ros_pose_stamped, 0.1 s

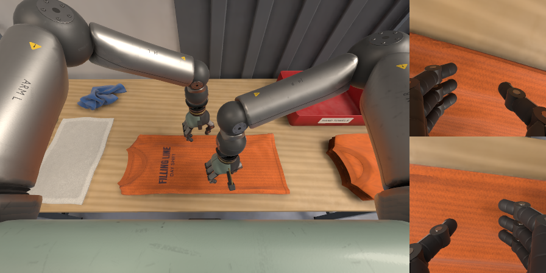R 347 -67 880, 0 0 -100, -20 98 0, 54, tips 0 -37 145, 23 35 147, 0 35 146, -23 35 146. L 526 27 879, -1 0 -100, 20 -98 0, 54, tips 0 37 145, 23 -35 146, 0 -35 146, -23 -36 147. Base. Head 0 57. Camera 126 0 1481, 54 0 -84, 0 -100 0
right_pose: {position: {x: 0.3466, y: -0.0667, z: 0.8798}, orientation: {x: -0.100, y: 0.995, z: 0.001, w: 0.000}}
right_gripper: {position: 0.0544}
right_thumb: {thumb_x: 0.0000, thumb_y: -0.0369, thumb_z: 0.1448}
right_index: {index_x: 0.0230, index_y: 0.0351, index_z: 0.1467}
right_middle: {middle_x: 0.0000, middle_y: 0.0353, middle_z: 0.1464}
right_ring: {ring_x: -0.0230, ring_y: 0.0352, ring_z: 0.1465}
left_pose: {position: {x: 0.5261, y: 0.0271, z: 0.8788}, orientation: {x: -0.995, y: -0.099, z: 0.003, w: 0.001}}
left_gripper: {position: 0.0541}
left_thumb: {thumb_x: 0.0000, thumb_y: 0.0368, thumb_z: 0.1450}
left_index: {index_x: 0.0230, index_y: -0.0351, index_z: 0.1465}
left_middle: {middle_x: 0.0000, middle_y: -0.0350, middle_z: 0.1462}
left_ring: {ring_x: -0.0230, ring_y: -0.0357, ring_z: 0.1468}
base: {forward: 0.0000, left: 0.0000, turn_left: 0.000}
head: {pan: 0.000, tilt: 1.000}

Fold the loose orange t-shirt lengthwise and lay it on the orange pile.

right_pose: {position: {x: 0.3315, y: -0.0412, z: 0.8699}, orientation: {x: -0.035, y: 0.999, z: 0.000, w: -0.001}}
right_gripper: {position: 0.0548}
right_thumb: {thumb_x: 0.0000, thumb_y: -0.0367, thumb_z: 0.1448}
right_ring: {ring_x: -0.0230, ring_y: 0.0349, ring_z: 0.1465}
left_pose: {position: {x: 0.5225, y: 0.0007, z: 0.8692}, orientation: {x: -0.999, y: -0.034, z: 0.003, w: -0.002}}
left_gripper: {position: 0.0546}
left_index: {index_x: 0.0230, index_y: -0.0352, index_z: 0.1465}
left_ring: {ring_x: -0.0230, ring_y: -0.0354, ring_z: 0.1469}
base: {forward: -0.0001, left: 0.0000, turn_left: 0.000}
